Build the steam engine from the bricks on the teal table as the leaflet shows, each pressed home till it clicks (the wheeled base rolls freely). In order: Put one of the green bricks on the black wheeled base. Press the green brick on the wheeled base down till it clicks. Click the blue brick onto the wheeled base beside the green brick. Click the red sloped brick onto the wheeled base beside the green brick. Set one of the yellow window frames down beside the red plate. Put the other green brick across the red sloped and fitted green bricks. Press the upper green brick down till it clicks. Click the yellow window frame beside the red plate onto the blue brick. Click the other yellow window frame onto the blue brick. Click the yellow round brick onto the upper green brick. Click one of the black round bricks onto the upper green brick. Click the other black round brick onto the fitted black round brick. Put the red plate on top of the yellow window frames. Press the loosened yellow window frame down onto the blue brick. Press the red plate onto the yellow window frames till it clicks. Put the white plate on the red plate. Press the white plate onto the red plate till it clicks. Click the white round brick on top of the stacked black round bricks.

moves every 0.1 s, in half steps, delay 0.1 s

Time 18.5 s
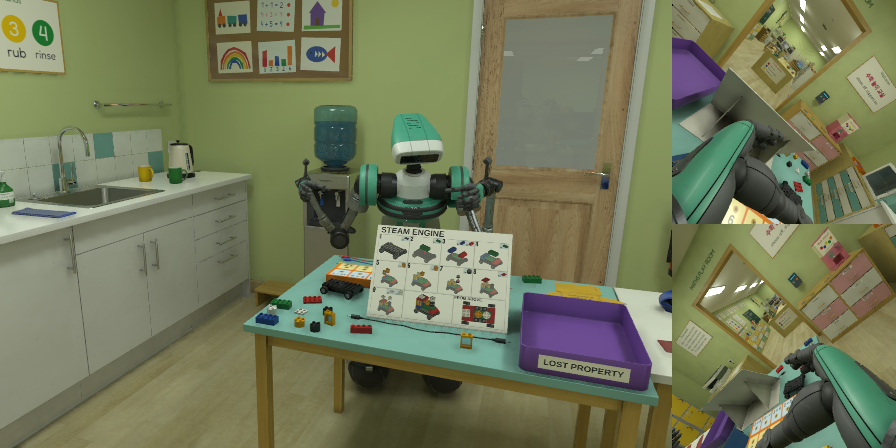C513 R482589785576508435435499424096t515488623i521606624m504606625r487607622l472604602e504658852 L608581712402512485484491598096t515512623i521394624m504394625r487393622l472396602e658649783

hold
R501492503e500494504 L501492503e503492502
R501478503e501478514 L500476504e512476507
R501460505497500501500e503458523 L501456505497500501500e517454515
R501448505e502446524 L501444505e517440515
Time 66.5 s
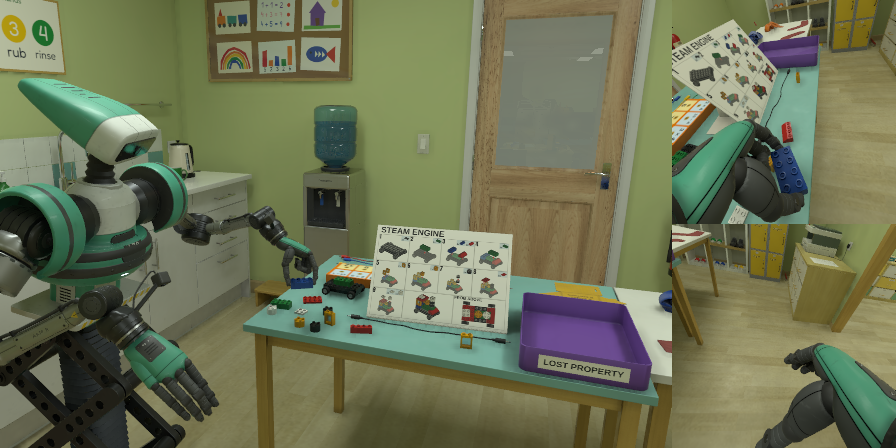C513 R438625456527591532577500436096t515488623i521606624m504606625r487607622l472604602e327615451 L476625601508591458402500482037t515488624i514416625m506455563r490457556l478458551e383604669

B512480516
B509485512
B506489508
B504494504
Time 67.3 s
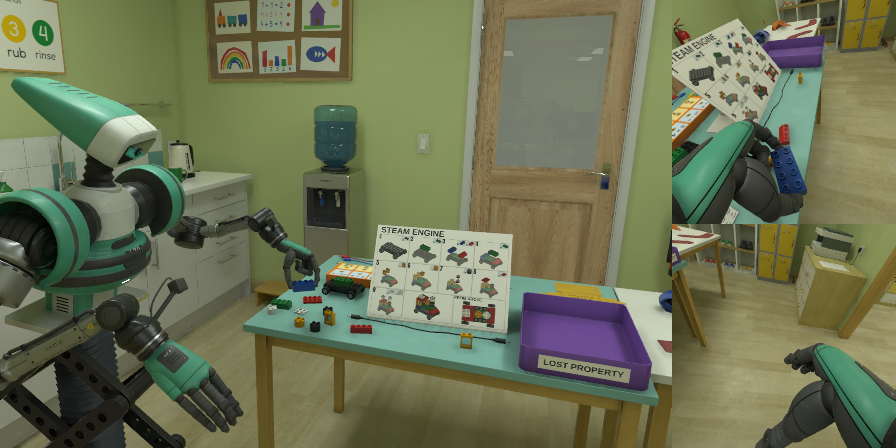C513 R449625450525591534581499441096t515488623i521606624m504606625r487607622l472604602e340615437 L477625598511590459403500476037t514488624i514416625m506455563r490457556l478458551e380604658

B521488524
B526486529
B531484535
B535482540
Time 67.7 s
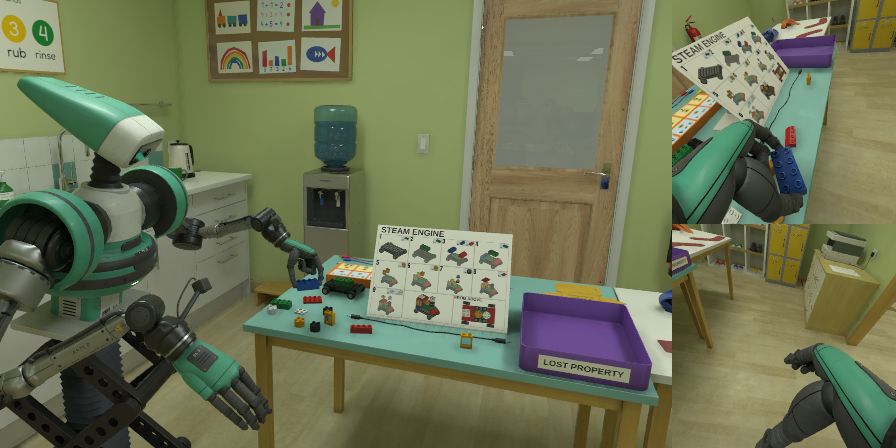C513 R462625451523591535584500446096t515488623i521606624m504606625r487607622l472604602e352615431 L481625600513590460405500470037t514488624i514416625m506455563r490457556l478458551e380604655

B539481545
B542479548
B544478551
B546477553
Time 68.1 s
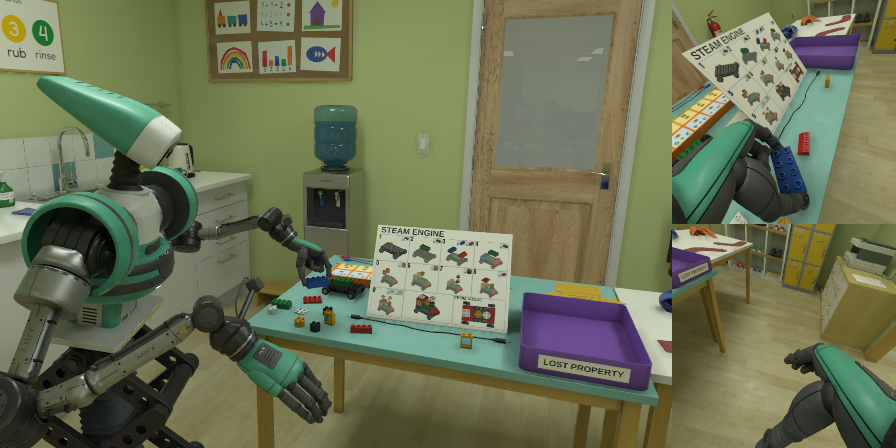C513 R491625456518591538591500459096t515488623i521606624m504606625r487607622l472604602e389615420 L488625606519590462410500456037t514488624i514416625m506455563r490457556l478458551e380604645

B548477555
B549476555
B549476555
B548476555
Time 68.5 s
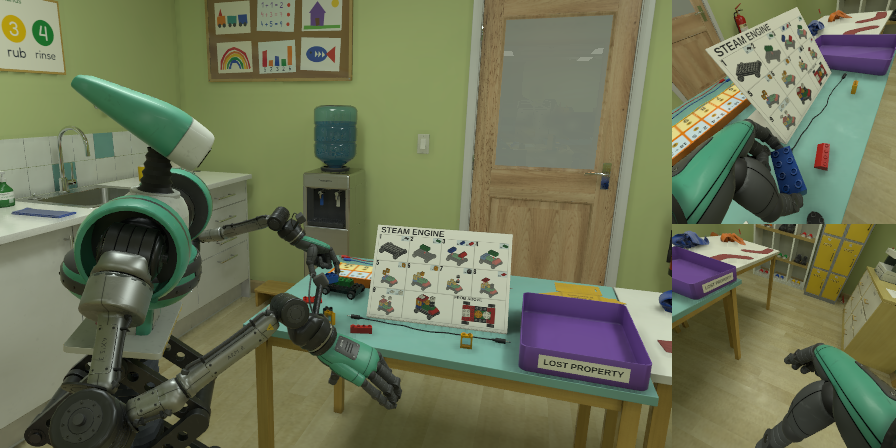C513 R521625466511591540596500474096t515488623i521606624m504606625r487607622l472604602e427615415 L495625614525590465418500442037t514488624i514416625m506455563r490457556l478458551e383604635

B546477554
B544478551
B542479548
B539481544
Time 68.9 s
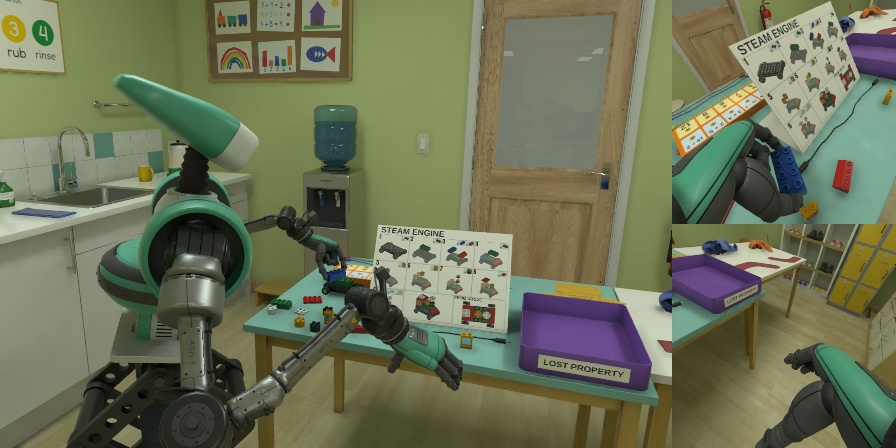C513 R549625481505591542599500489096t515488623i521606624m504606625r487607622l472604602e463615416 L500625623530591469428500431037t514488624i514416625m506455563r490457556l478458551e386604627

B535482540
B530484535
B526486530
B521489524
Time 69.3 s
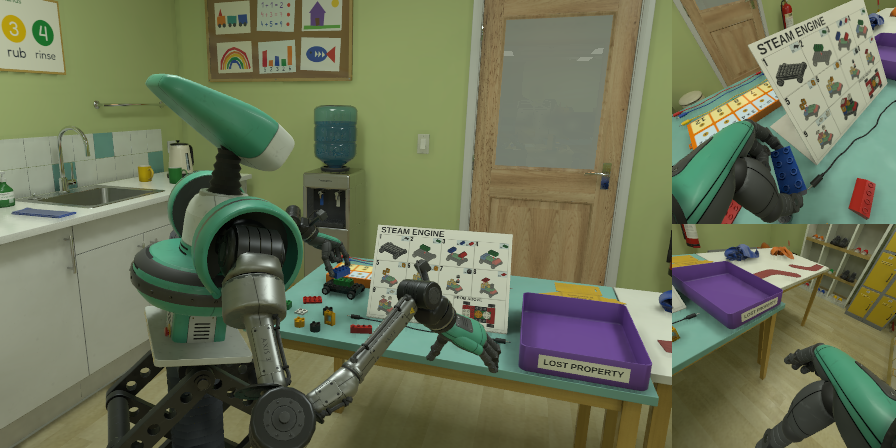C513 R566625493500591542600500499096t515488623i521606624m504606625r487607622l472604602e483615418 L503625630532591472435500424037t514488624i514416625m506455563r490457556l478458551e388604622

B516492518
B510495512
B505497506
hold
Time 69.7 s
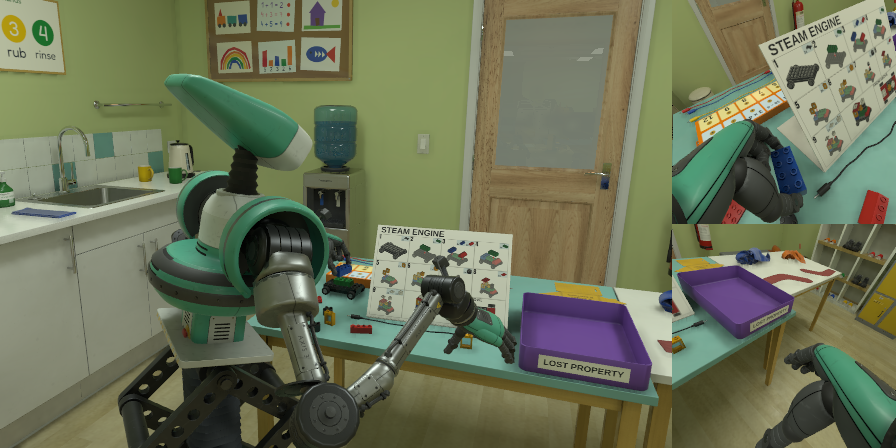C513 R575625501498591542600500505096t515488623i521606624m504606625r487607622l472604602e497615421 L504625633534591474440500420037t514488624i514416625m506455563r490457556l478458551e390604620

hold
hold
hold
L496506523500498500500
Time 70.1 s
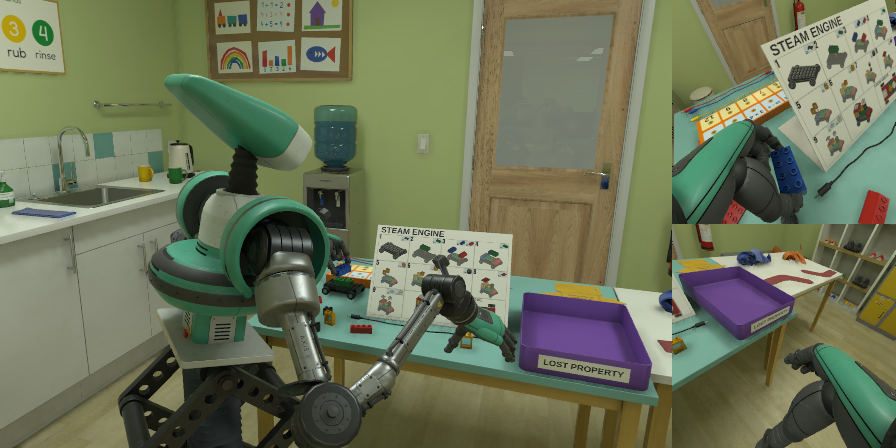C513 R575625501498591542600500505096t515488623i521606624m504606625r487607622l472604602e497615421 L504625633534590475440500420037t514488624i514416625m506455563r490457556l478458551e390604619

L490512550498494499500
L484518579498492496500
L481520600498490496500
L478520610499490497500
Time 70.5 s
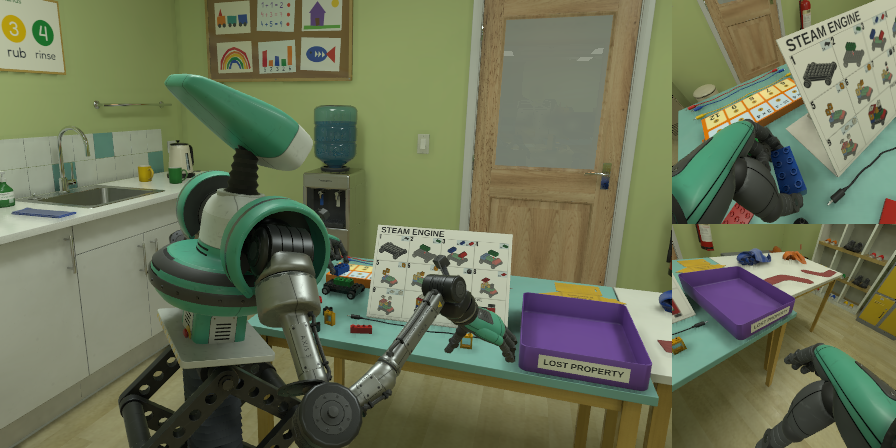C513 R575625501498591542600500505096t515488623i521606624m504606625r487607622l472604602e497615421 L502627642536590475443500418037t514488624i514416625m506455563r490457556l478458551e389605618

L478520612499490497500
L478522612498490499500
L478524610499490497500e514486520
L480532602499490497500e516490516
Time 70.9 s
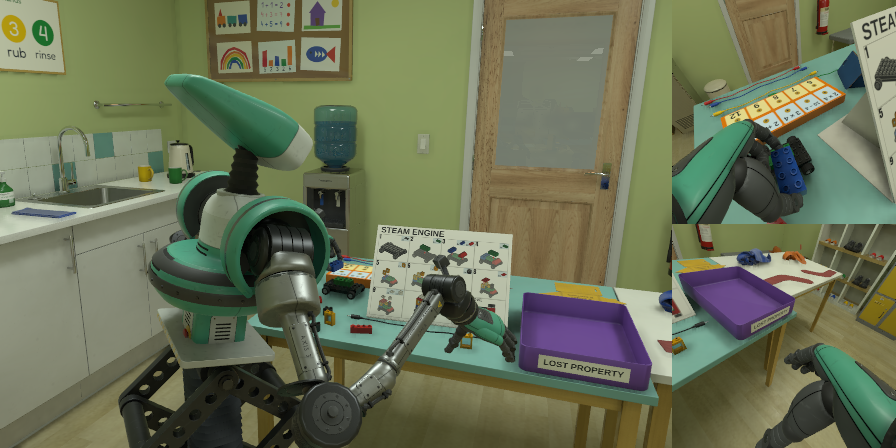C513 R575625501498591542600500505096t515488623i521606624m504606625r487607622l472604602e497615421 L498632666539589476448499414037t514488624i514416625m506455563r490457556l478458551e390604620

L482540587498488496500
L488542556499490497500
L495542525
L499526506500496500500t505457487
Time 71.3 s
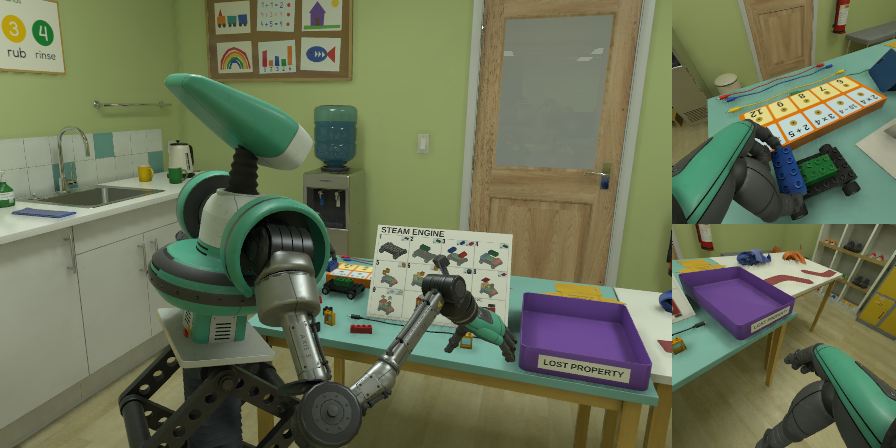C513 R575625501498591542600500505096t515488623i521606624m504606625r487607622l472604602e497615421 L494640683543587477454499411037t514488624i514416625m506455563r490457556l478458551e394604622

L500510500500498500500
hold
hold
L502504497502500501500
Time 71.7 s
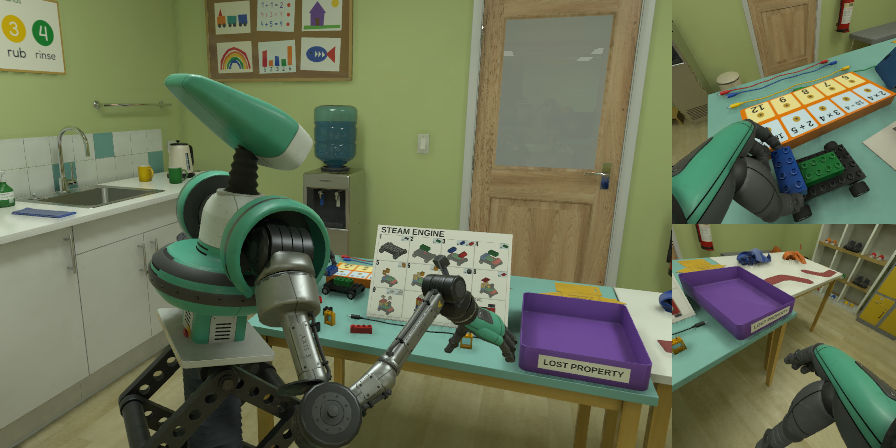C513 R575625501498591542600500505096t515488623i521606624m504606625r487607622l472604602e497615421 L494643684543587477456499410037t514488624i514416625m506455563r490457556l478458551e394605622

L506510494503502499500
L506518494503502499500
L501520498
L500522500
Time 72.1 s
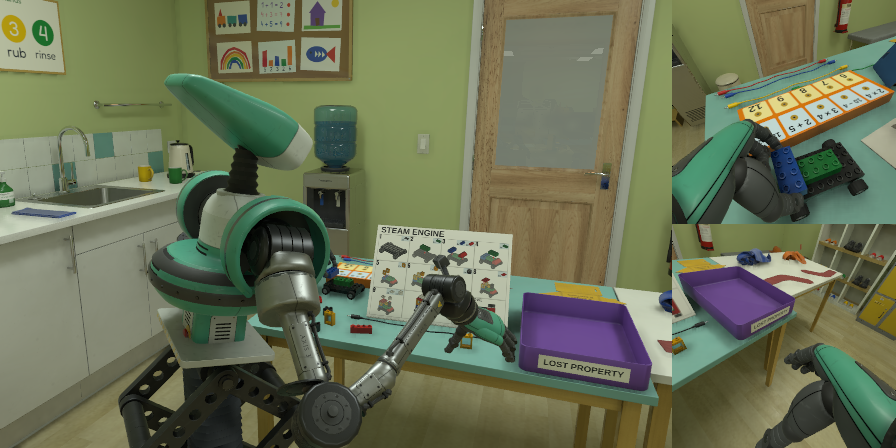C513 R575625501498591542600500505096t515488623i521606624m504606625r487607622l472604602e497615421 L495645683543588478455500411037t514488624i514416625m506455563r490457556l478458551e395606621

L500522500
hold
L500504500
hold
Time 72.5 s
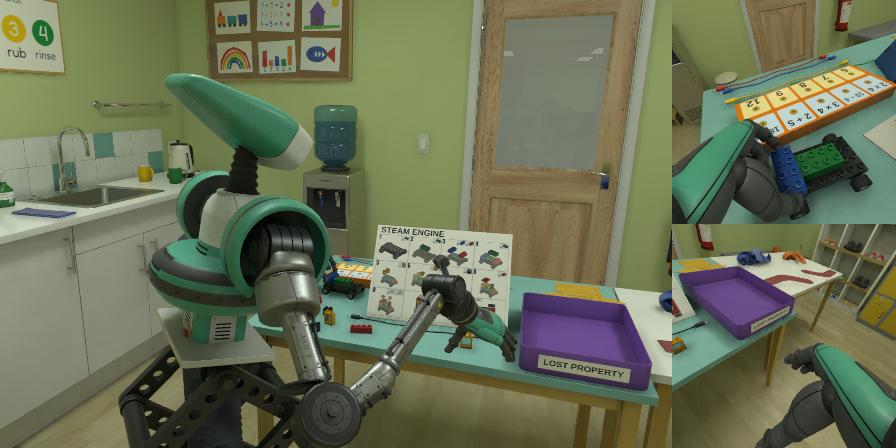C513 R575625501498591542600500505096t515488623i521606624m504606625r487607622l472604602e497615421 L495649683543588479455500411037t514488624i514416625m506455563r490457556l478458551e395607620

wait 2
L502498501499500502500
L502500501
L500504500
L500508500
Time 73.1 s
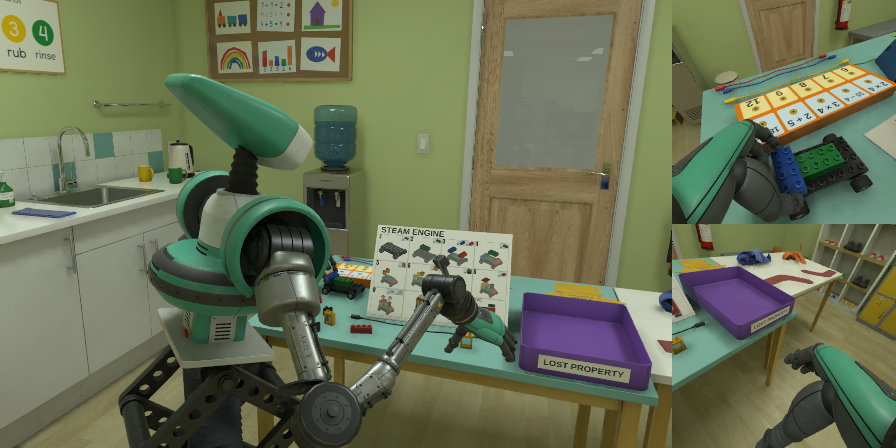C513 R575625501498591542600500505096t515488623i521606624m504606625r487607622l472604602e497615421 L495649684542588478455500411037t514488624i514416625m506455563r490457556l478458551e396607621

L500508500
L500508500
L497512501
L497516501
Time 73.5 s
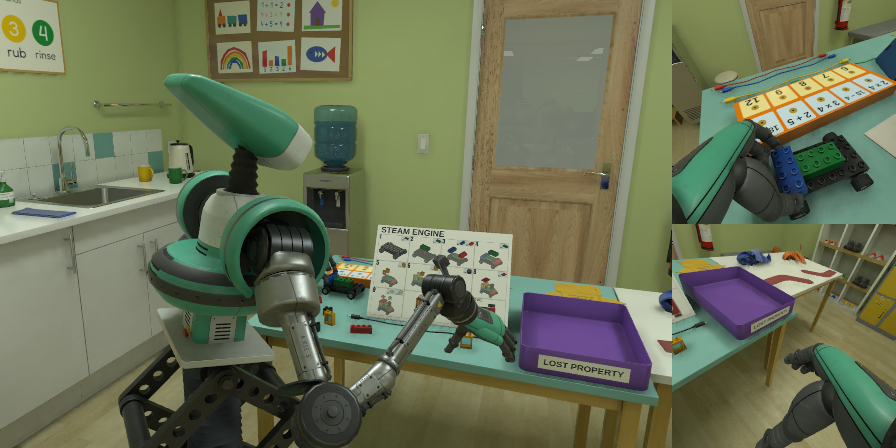C513 R575625501498591542600500505096t515488623i521606624m504606625r487607622l472604602e497615421 L495650683542588478455500411037t515488624i514416625m506455563r490457556l478458551e396607620

L497518501
L498522499
L498526499499500502500
L498528499t501457487
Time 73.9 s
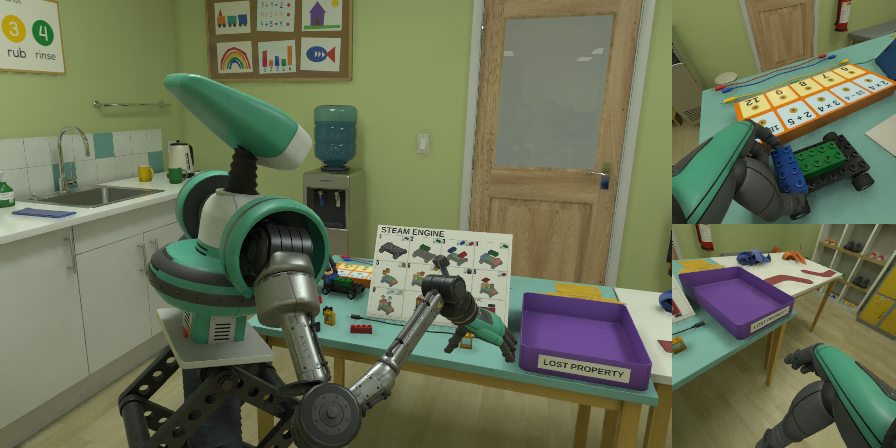C513 R575625500498591542600500505096t515488623i521606624m504606625r487607622l472604602e497615421 L495651683543588479455501411037t516488624i514417625m506455563r490457556l478458551e396608620

L497532501
L498530499
L501502503500500500500t502456487
L500502500499500502500
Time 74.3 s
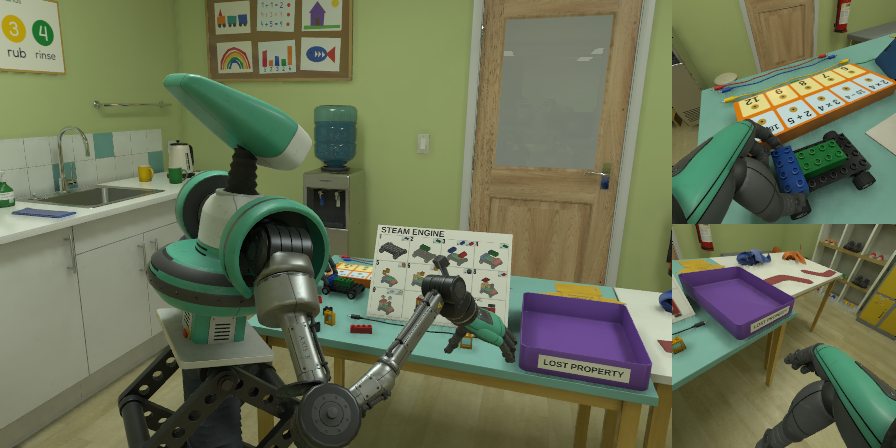C513 R575625500498591542600500505096t515488623i521606624m504606625r487607622l472604602e497615421 L495652684543588479454501411038t517488624i515417625m506455563r490457556l478458551e396608620

hold
hold
hold
hold
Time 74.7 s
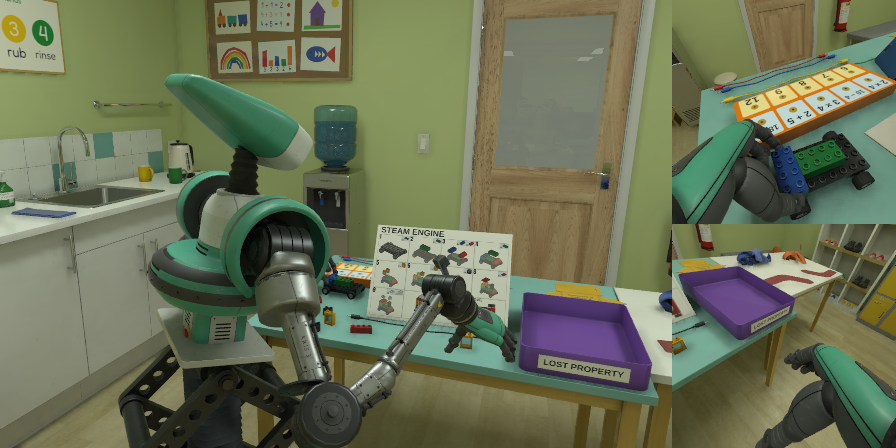C513 R575625501498591542600500505096t515488623i521606624m504606625r487607622l472604602e497615421 L495651684543588479454501411038t516488624i514417625m506455563r490457556l478458551e396608620

hold
L498502499499498502500
hold
L500502500499500502500
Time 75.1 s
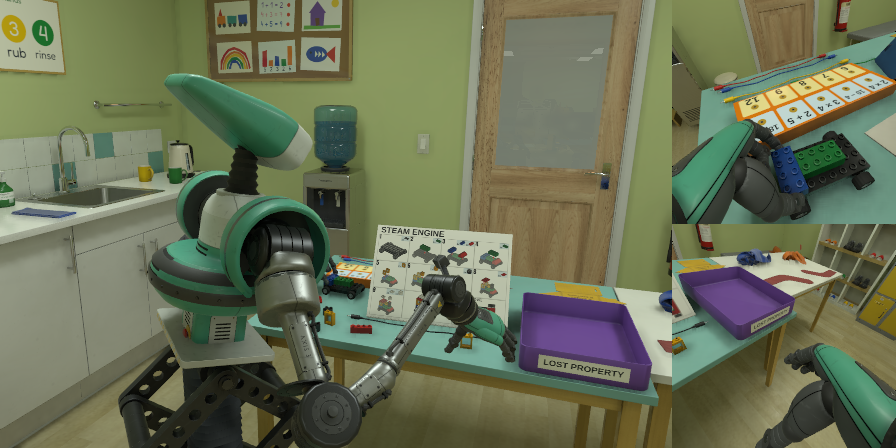C513 R575625501498591542600500505096t515488623i521606624m504606625r487607622l472604602e497615421 L495651684543588479455501411037t516488624i514417625m506455563r490457556l478458551e396608620

hold
hold
L500500500t502466493i504534493
Lt500488499i501512499
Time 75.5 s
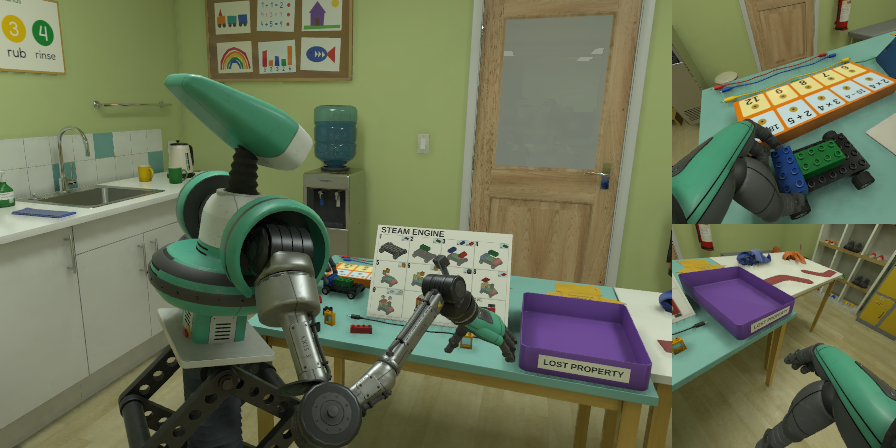C513 R575625501498591542600500505096t515488623i521606624m504606625r487607622l472604602e497615421 L495651684542588479455500411038t516488624i514417625m506455563r490457556l478458551e396608620

L498498499t500501500i500499500
Lt500501500i500499500
L501496498t500501500i500499500
Lt500501500i500499500
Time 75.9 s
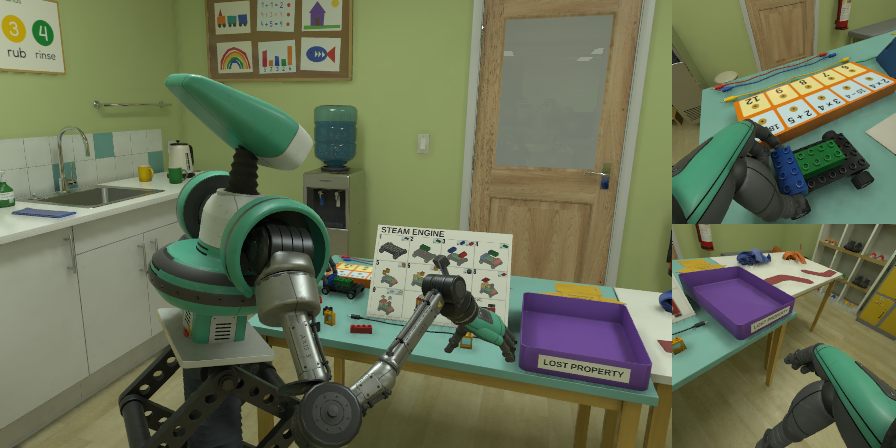C513 R575625501498591542600500505096t515488623i521606624m504606625r487607622l472604602e497615421 L495651683542588478455500411041t516491624i514414625m506455563r490457556l478458551e396608620

L500496500t500505499i500495500m500501502r500501501l500501501
L500492500t500511499i501489500m500501505r500501502l501502505
L500476500501502503500m500500506r500502506l501501503
L500462496502506504500t499505500i501496500m500500506r500501504l501501505
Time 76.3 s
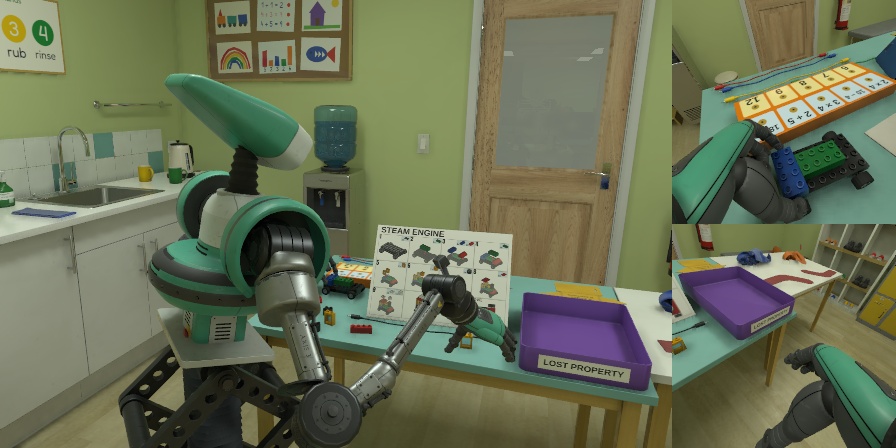C513 R575625501498591542600500505096t515488623i521606624m504606625r487607622l472604602e497615421 L495650683542588478455500411050t516496624i514408625m506456565r490458557l478459552e396607620

L503460483506516510500i501502501m500500506r500503504l501501504
L504470465511526518500t500499501m500501505r500502503
L506474441514530520500i500502500r500501503l500501502
L507480421514530520500
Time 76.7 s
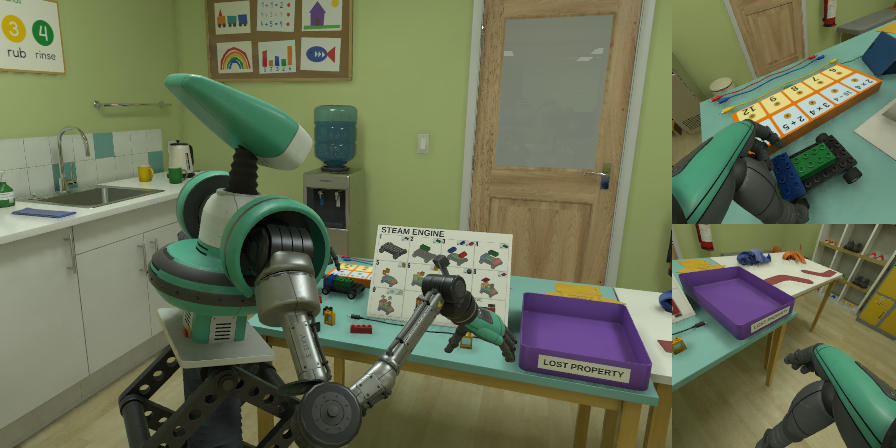C513 R575625501498591542600500505096t515488623i521606624m504606625r487607622l472604602e497615421 L495643679531593479443500418055t515501624i515406626m506456573r490461563l479461558e394601624

L511482405515530518500l500500501
L515486395515530518500r500499501
L518490390516530516500r500499501
L520494387516528516500r500499501
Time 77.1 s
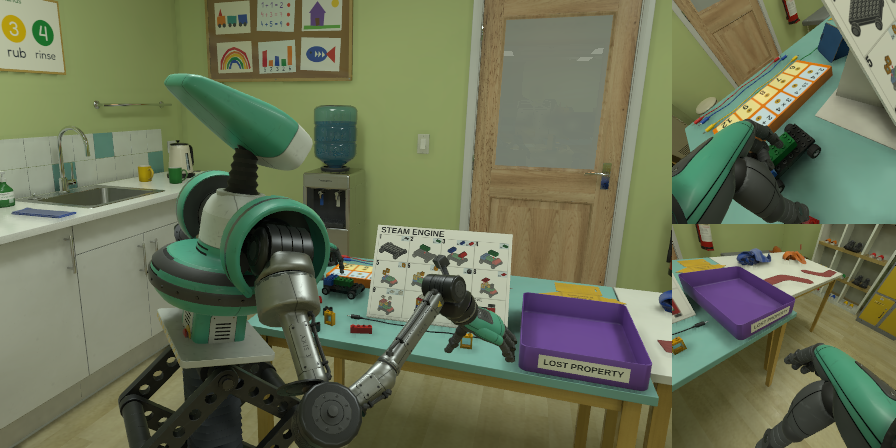C513 R575625501498591542600500505096t515488623i521606624m504606625r487607622l472604602e497615421 L497640662516597484429500430054t515501625i515406625m506457574r490461565l478461559e391599624

R500500500 L523494386515528514500e512482516
L526496388516528512500r500500501
L535500393519530511500
L542502397519530511500
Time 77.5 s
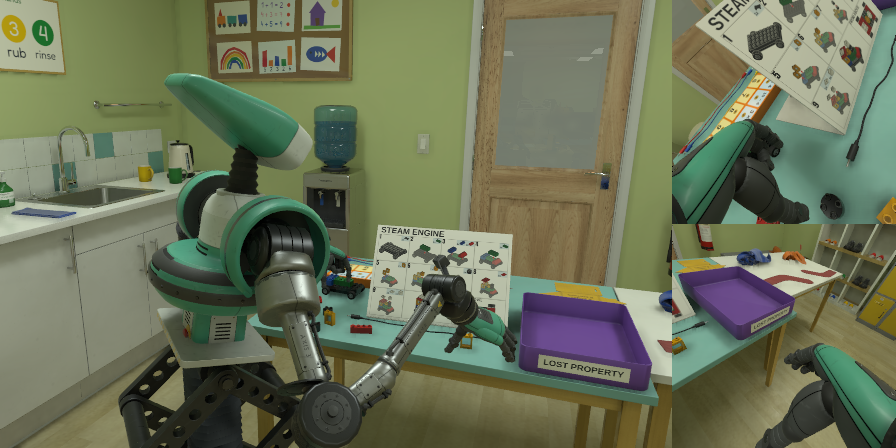C513 R575625501498591542600500505096t515488623i521606624m504606625r487607622l472604602e497615421 L501639638504600494416500446054t515501625i515406625m506457574r490460566l478461559e393596627

L550504406520530509500
L556506412520530509500
L551508416523530509500
L542510420524530507500
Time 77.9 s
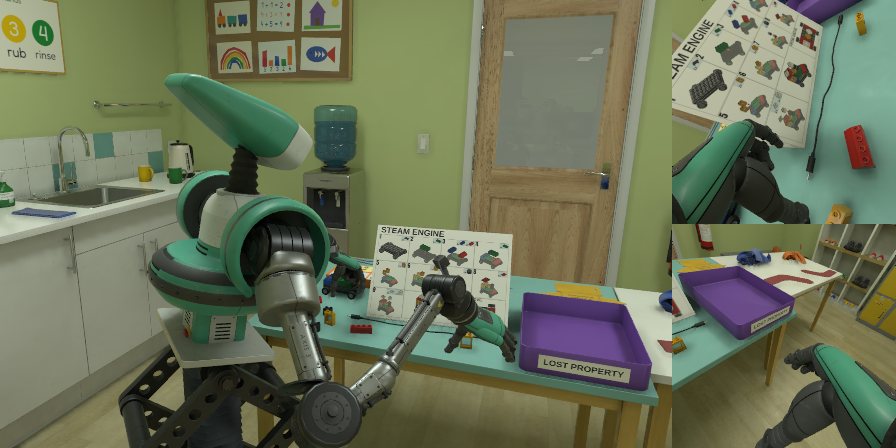C513 R575625501498591542600500505096t515488623i521606624m504606625r487607622l472604602e497615421 L511640619496599509406500465054t515501625i515406625m506457574r490460566l478461559e408605627

L531514430523530504500
L524518440521530503500
L513522454522530501500
L507526467522528501500
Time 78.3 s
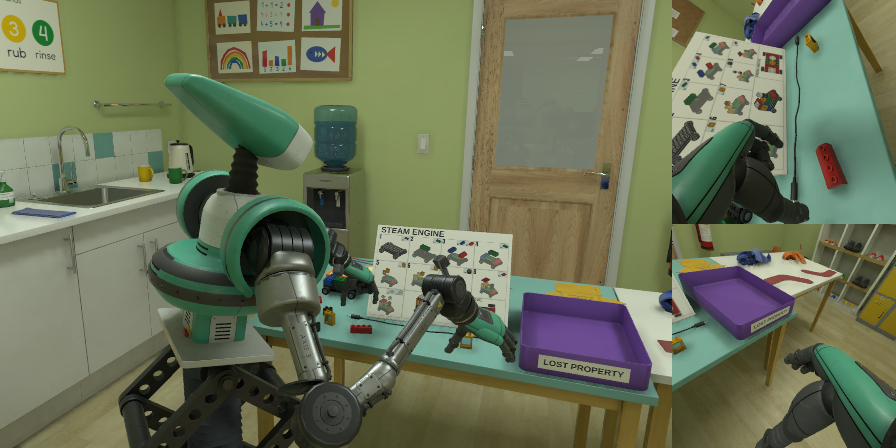C513 R575625501498591542600500505096t515488623i521606624m504606625r487607622l472604602e497615421 L519643604496596529401500488054t515501625i515406625m506457574r490460566l478461559e421613623

L502528480518524501500
L497530489512518500500
L495520497507508500500
L497508501503502499500
